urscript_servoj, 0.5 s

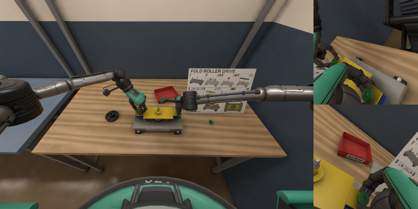R joints 91 43 -116 115 38 -67 97, 463 -124 128, 0 -1 -100, 99 -12 0, 20, tips 16 28 124, 24 64 125, 6 63 125, -10 40 58, -21 40 53. L joints 79 35 -96 73 122 -71 -90, 465 106 128, -1 1 -100, 47 88 1, 20, tips 14 -28 124, 24 -62 125, 6 -63 125, -9 -40 58, -21 -40 52. Torso joints 369. Base. Head 0 47. Camera 90 0 605, 66 0 -75, 0 -100 0
servoj([1.5918, 0.7576, -2.0239, 2.0040, 0.6614, -1.1641, 1.6944]) # right
rq_move(202) # right
set_thumb([0.016, 0.028, 0.124]) # right
set_index([0.024, 0.064, 0.125]) # right
set_middle([0.006, 0.063, 0.125]) # right
set_ring([-0.010, 0.040, 0.058]) # right
set_little([-0.021, 0.040, 0.053]) # right
servoj([1.3780, 0.6126, -1.6770, 1.2737, 2.1292, -1.2475, -1.5749]) # left
rq_move(203) # left
set_thumb([0.014, -0.028, 0.124]) # left
set_index([0.024, -0.062, 0.125]) # left
set_middle([0.006, -0.063, 0.125]) # left
set_ring([-0.009, -0.040, 0.058]) # left
set_little([-0.021, -0.040, 0.052]) # left
set_torso([0.369])
set_base([0.000, 0.000, 0.0000])
set_head([0.0005, 0.8212])

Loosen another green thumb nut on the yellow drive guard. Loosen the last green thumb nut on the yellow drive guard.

servoj([1.8382, 0.8279, -2.3210, 1.9041, 1.1180, -0.3972, 0.6179]) # right
rq_move(242) # right
set_thumb([0.016, 0.043, 0.119]) # right
set_index([0.023, 0.057, 0.123]) # right
set_middle([0.006, 0.055, 0.122]) # right
set_ring([-0.010, 0.041, 0.057]) # right
set_little([-0.021, 0.041, 0.052]) # right
servoj([1.4943, 0.8727, -1.8740, 1.7271, 1.7383, -0.6107, -0.4871]) # left
rq_move(242) # left
set_thumb([0.018, -0.045, 0.119]) # left
set_index([0.022, -0.053, 0.123]) # left
set_middle([0.006, -0.055, 0.122]) # left
set_ring([-0.010, -0.042, 0.056]) # left
set_little([-0.021, -0.041, 0.051]) # left
set_torso([0.370])
set_base([0.000, 0.000, -0.0002])
set_head([0.0006, 0.8188])
